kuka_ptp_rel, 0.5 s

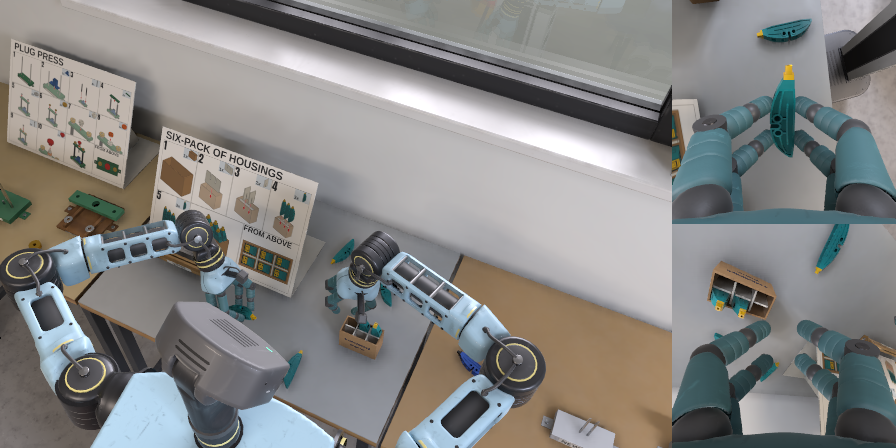R joints 97 39 -92 106 -83 76 136, 471 -65 173, 10 25 -96, -36 91 20, 23, tips 19 -19 131, 19 19 131, -19 18 131, -19 -19 131. L joints 86 61 -91 111 -71 74 -149, 413 160 115, -15 -41 -90, -96 27 4, 15, tips 19 15 131, 19 -17 131, -19 -16 131, -19 16 131. Torso joints 709. Base. Camera -229 -246 1290, 61 18 -77, 31 -95 2

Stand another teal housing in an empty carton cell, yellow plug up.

R: PTP_REL {A1 -4.51, A2 7.68, A3 4.43, A4 16.94, A5 -7.77, A6 -17.69, A7 -22.56}
R: GRIP(22.4)
L: PTP_REL {A1 -4.75, A2 -8.52, A3 4.98, A4 -6.21, A5 8.88, A6 -5.01, A7 -4.75}
L: GRIP(0.8)
SET_torso({t1 2.7})
